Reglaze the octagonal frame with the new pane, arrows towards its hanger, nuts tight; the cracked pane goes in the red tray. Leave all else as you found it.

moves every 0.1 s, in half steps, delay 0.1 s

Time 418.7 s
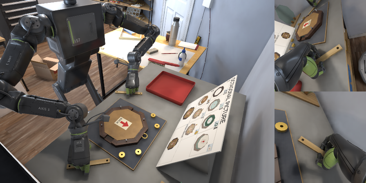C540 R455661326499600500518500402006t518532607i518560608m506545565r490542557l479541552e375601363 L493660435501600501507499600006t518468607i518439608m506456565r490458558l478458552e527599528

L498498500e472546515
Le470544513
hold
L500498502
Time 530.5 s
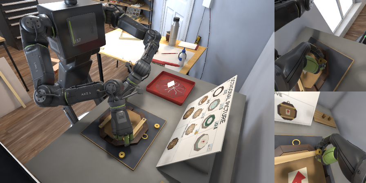C540 R492647348500600500527500404015t514532624i525561626m506562625r490542556l478542551e409616378 L483645398501600500590499544016t517469624i523438625m506438625r490457556l478459551e524590479

R500498504500542502500 L498500502500546500500
R500496504 L498500500502522500500
Lt498485495m500507498
R500498504500500500500
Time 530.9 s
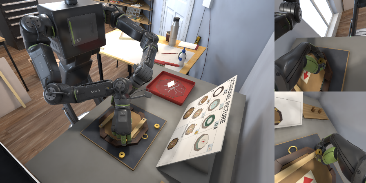C540 R492647348499600499503499400015t514532624i525561626m506562625r490542556l478542551e417615382 L483645398500600501598500518016t516469624i523439625m506438625r490457556l478459551e519590472

hold
hold
Rt502509498i498494499m500496499 Lt499492498i500503499m500503499
R500496502502500500500t500499500i500499500m500499500 Lt501500500i500499500m500501500
Rt500498500i500502500m500502500 L500498500t500502500i500498500m500498500
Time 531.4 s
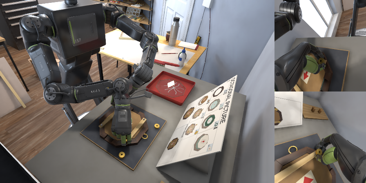C540 R492647348500600499503499400015t514532624i525562626m506563625r490542556l478542551e417615382 L483645398500600501598500518016t516470624i523439625m506438625r490457556l478459551e519590472

Rt500496500i500504500m500504500 Lt500504500i500496500m500496500
Rt501495499i500507499m500506499r500499502l500499501 Lm500496500
Rt501496500i499506499m500506499r500497503l501497503
Ri499503499m501502500r500499506l500499504 L498498504t499500500i500497500m500498500r500501502l500501503
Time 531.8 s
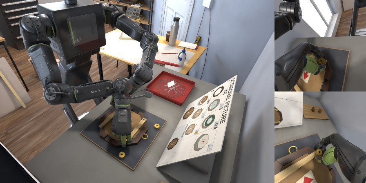C540 R492647349500600500503500400024t514528624i525566626m506567625r490542556l478542551e417615382 L484645397500600501598499518024t516474624i523435625m506434625r490457556l478459551e518590471

Ri499500500r500499504l500499503 Lt499500500r500502506
R498498502500496500500r500500503l500501504 L500498502500496500500r500501504l501503504
R498498502500488500500m500499500r500500502l501499504 L500498502500486500500r500503504l501501504
R498496502500466500500r500500502l501499504 L500498502498464500500r500502504l500500503
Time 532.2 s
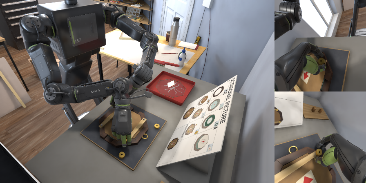C540 R492646349500600500504500400029t515525624i524569625m507569625r490540562l478540556e417615382 L483645397500600501598499519027t516474624i523432625m506432625r490459560l478460554e519590472

R498494502500438500500r500500502 L500496502498432498500t500501500l500500503
R496492502498420500500r500500502e436492461 L500494504500412500500
R498494502500420500500r500500502 L498492504500412502500r500499502l500500502
R498496502500426500500 L498496502500420500500
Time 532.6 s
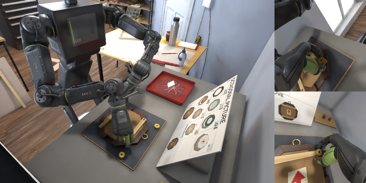C540 R492646348499600500542500409028t515525624i524569625m506568625r490540564l479539559e407615377 L484645397501600501581499559027t515475624i523432625m506432625r490461564l478461558e524590481

R498498502500430500500 L498498502500422500500e510502523
R500498500500430498500 L498498502500422500500
R500496500502430498500 L498498502498422500500l501500500
R500496500502426498500 L500498502498418500500
